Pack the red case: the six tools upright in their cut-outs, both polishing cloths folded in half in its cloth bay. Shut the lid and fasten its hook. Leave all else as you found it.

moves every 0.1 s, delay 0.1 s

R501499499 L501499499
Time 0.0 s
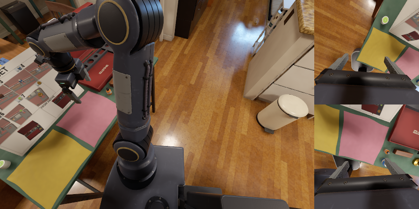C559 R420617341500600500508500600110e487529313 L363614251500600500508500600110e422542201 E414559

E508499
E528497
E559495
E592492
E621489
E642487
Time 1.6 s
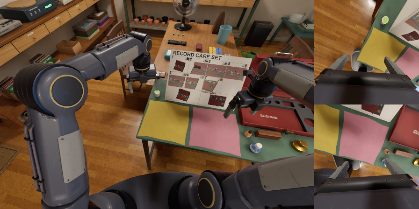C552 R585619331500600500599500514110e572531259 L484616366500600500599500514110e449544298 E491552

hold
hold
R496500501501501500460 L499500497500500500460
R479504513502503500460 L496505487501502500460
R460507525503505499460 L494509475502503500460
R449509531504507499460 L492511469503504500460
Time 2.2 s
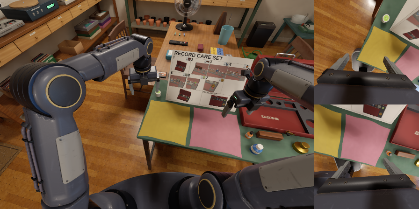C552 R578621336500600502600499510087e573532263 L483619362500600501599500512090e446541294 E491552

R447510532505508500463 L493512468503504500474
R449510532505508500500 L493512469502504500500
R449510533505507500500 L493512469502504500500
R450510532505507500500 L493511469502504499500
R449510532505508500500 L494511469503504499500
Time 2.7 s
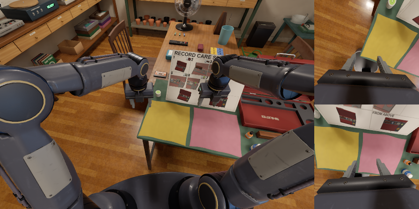C552 R551626354502599510600498496050e569533281 L480625346500600506600499504064e440535283 E491552

R449509532505508500500 L493512469503504500500
R449510532505508500500 L493512469502504500500
R450510532505507500500 L493512469502504500500
R450510532504507500500 L494512469502504500500
R450509533505507500500 L494512469502504500500
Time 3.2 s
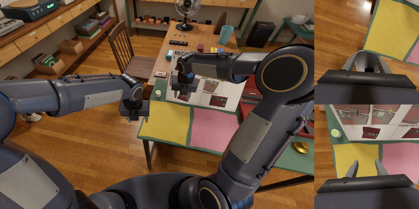C552 R525632372505598517598498482050e555537300 L477632330501599511600499497064e435531272 E491552

R451510533505508500500 L493512469502504500500
R453512535505508500500 L493512469503504500500
R457516537505508500500 L494512468503504500500
R470519537504506500500 L494511469502504500500
R481522537503503500500 L494512469502504500500
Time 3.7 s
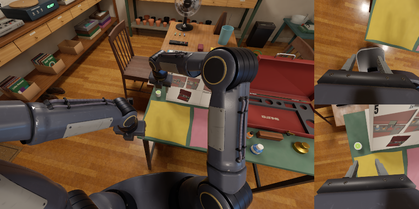C552 R503640391508597523595500469050e535549317 L473639314502599515599499489064e430529263 E491552

R493524536 L494512470502504500500
R500524532501500500500 L495511471502504500500
R504515520 L497507481
hold
hold
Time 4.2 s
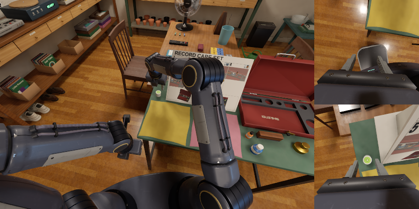C552 R501649404508597524595500468050e530560326 L471643303503598518599500484064e427529258 E491552

hold
hold
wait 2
R500498499 L501499499
hold
hold
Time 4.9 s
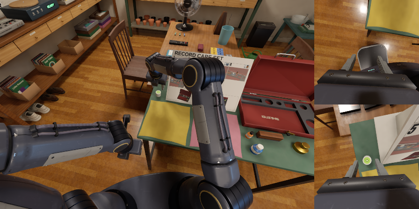C552 R501649404508597525595500468050e530560326 L471643303503598518599500484064e428529258 E491552

L500499499
hold
R501506499500501500500
R502519498
R502527498
R501527499
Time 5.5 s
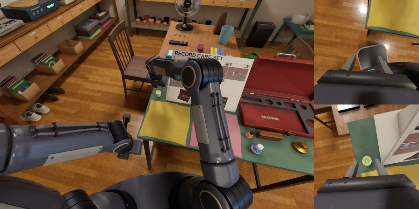C552 R501655403509597524594500467050e529563328 L471643303503598518599500484064e427529258 E491552

R500518499500500500477
R500508499
hold
hold
hold
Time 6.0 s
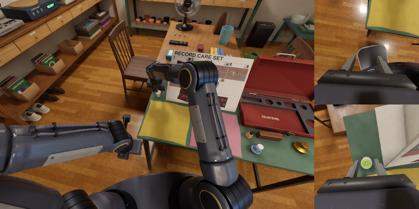C552 R501660403509597524594500467033e528565329 L471643303503598518599500484064e427529258 E491552

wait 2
R501499499500500500494
R500490497
R499474494
R496463484500498500500
R493465468500493500500
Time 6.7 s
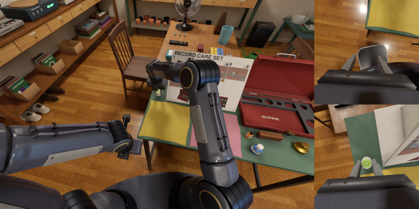C552 R501654402509597524594500467032e530559325 L471643303503598518599500484064e427529258 E491552

R499472456500489500500
R512480451500486500500
R530488456499486500500
R545494465499486500500
R552498473499487500500
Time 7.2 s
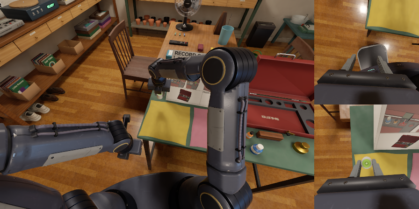C552 R507643381503597526599500488032e544542310 L471643303503598518599500484064e427529258 E491552

R556499475500487500500
R555499474500487500500
R555499474500487500500
R542499480500490500500
R521499490
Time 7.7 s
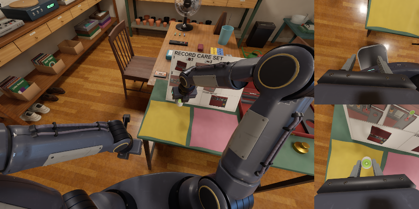C552 R535642368496597526599501512032e564537296 L471643303503598518599500484064e427529258 E491552

hold
hold
hold
hold
hold
B500496498
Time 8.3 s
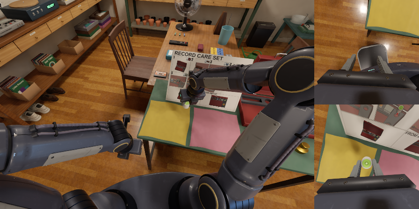C552 R538642366496597526599500514032e565537295 L471643303503598518599500484064e427529258 E491552

B501488495
B501479491
B502469487
B502462483
R501499499500500500500 B502454480
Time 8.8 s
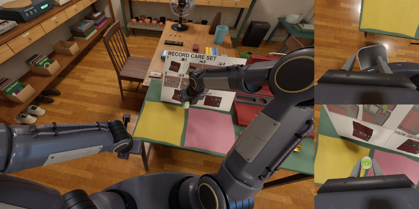C552 R538642366496597526599500514032e568537295 L471643303503598518599499484064e430529259 E491552

B502448477
B502442474
B502436471
B502432470
B502429469
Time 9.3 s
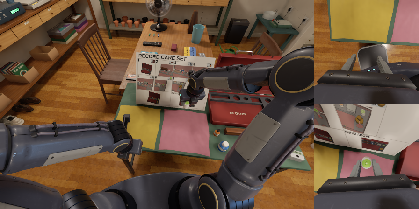C552 R538642366497597526599500514032e569537295 L471643303503598518599499484064e431529259 E491552

B502427468
B502428468
R499499499 B502427468
B502430469
B503433470
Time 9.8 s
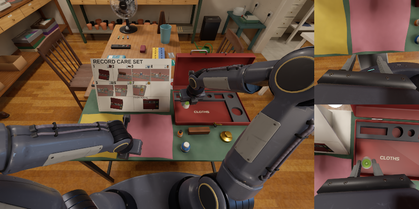C552 R538643366496597525599500514032e568537295 L471643303503598518599500484064e430529259 E491552

B503435471
B502441473
B502445475
B502452479
B502460483
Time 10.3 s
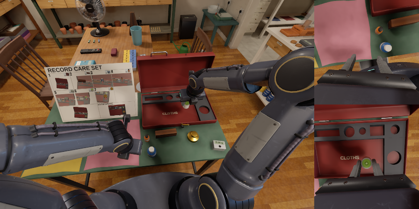C552 R538643366496597526599500514032e566537295 L471643303503598518599500484064e429529259 E491552

B501467485
B501476489
B501485493
hold
hold
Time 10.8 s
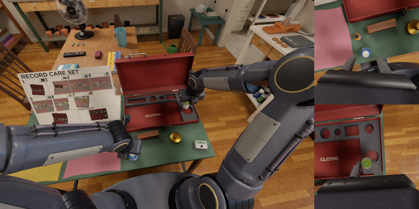C552 R538642366496597526599500514032e564537295 L470643303503598518599500484064e426529258 E491552

hold
hold
hold
hold
hold
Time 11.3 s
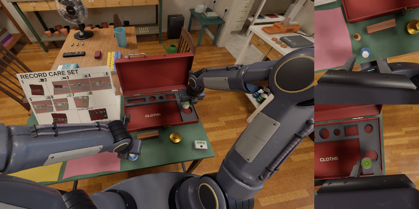C552 R538642366496597526599500514032e565537295 L471643303503598518599500484064e427529258 E491552

L498513500
L497526501
L497531501
L499526500
L500523498
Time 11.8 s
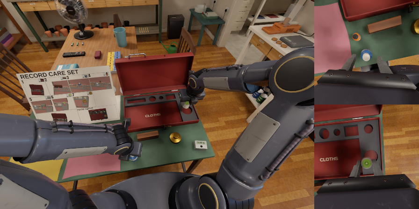C552 R538642366496597526599500514032e565537295 L470653304503598517599500484064e436530268 E491552

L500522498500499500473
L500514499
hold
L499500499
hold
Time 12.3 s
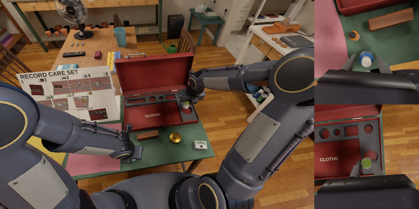C552 R538642366496597526599500514032e565537295 L470660304503598517599500485059e444531274 E491552

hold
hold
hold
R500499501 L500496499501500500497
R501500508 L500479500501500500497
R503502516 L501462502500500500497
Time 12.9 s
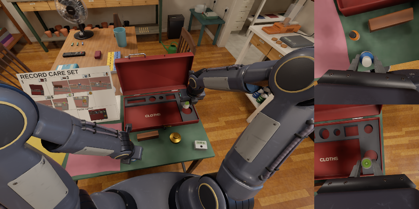C552 R538642367496597526599500514032e564537296 L470659304503598518599500485040e440530270 E491552

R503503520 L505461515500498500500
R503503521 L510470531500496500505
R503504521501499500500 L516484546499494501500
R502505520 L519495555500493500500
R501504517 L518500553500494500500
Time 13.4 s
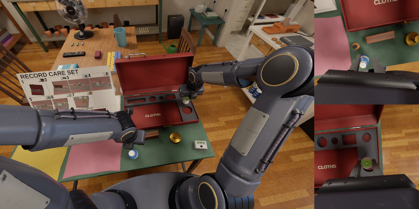C552 R540645378496597526599500515032e564542305 L475644319501598517600500492036e436531273 E491552

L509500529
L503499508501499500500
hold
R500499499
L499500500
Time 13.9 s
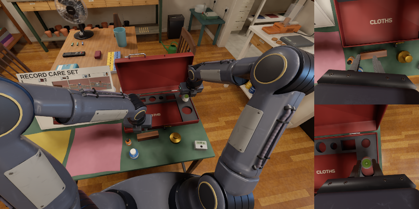C552 R540645381496596526599500515032e563543306 L479644329501598518600500496036e440533278 E491552

R500499499 L498500496500500500528
L492502476502503500500
L486505455505506499500
L482508444506508499500
R499499499 L482510448505507499500
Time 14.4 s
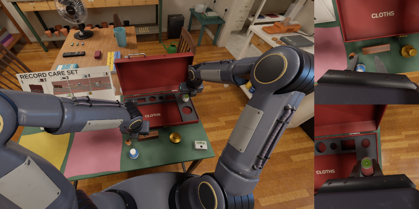C552 R540645381496596526599500515032e563542306 L475646317503598522600500490062e435530267 E491552

L489508467503504500500
L495503486
hold
L500500500
hold
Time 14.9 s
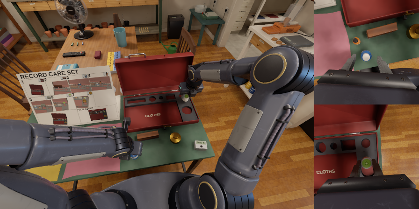C552 R540646381496596526599500515032e563543306 L471649306504597526599500485064e433529262 E491552

L500502499
L499511499
L499522499
L500527499
L500525499500501500471
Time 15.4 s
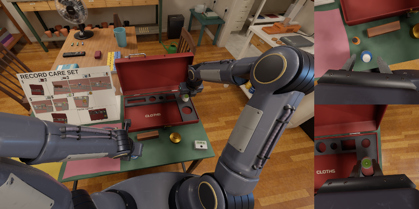C552 R540645381496596526599500515032e563543306 L471655306504597525599500485064e443530269 E491552

L500515499
hold
hold
hold
hold
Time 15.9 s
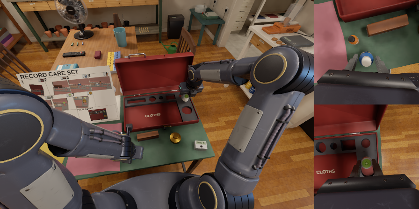C552 R540645381496596526599500515032e563543306 L471660306504597525599500485041e450530271 E491552

hold
hold
L500496499500500500495
R499500502 L500480499
R498502506 L500463502500499500500
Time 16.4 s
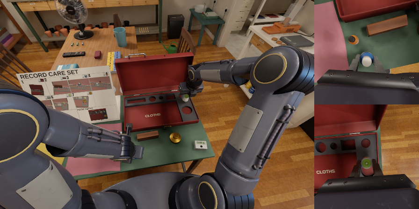C552 R540646382496596526599500515032e563543306 L471657306504597525599500485040e443530269 E491552

R498503508 L504461514500498500500
R499503508 L510469529500496500500
R500503508 L516483545500494500500
R499503508 L519494554500493500500
R499504508 L520500558500493500500
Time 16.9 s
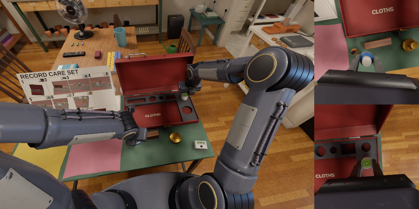C552 R539648386496597526599500515032e562545310 L477644324502597525600500493039e437531272 E491552

R499503508 L519500557501493500500
R498502508 L519500557501492500500
R498502508 L519500557501492500500
R498503508 L520500558501493500500
R499503507 L519500557501493500500
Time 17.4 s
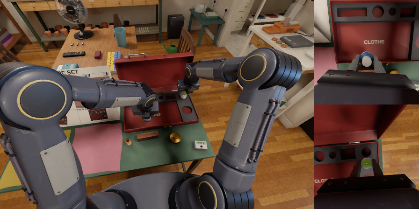C552 R539650391496597526599500515032e561548314 L488645354498597524600500506039e450540291 E491552

R498502507 L517502557501493500500
R498502508 L512504555501494500500
R498502508 L505508549
R498503507 L499512543
R498502507 L495514538
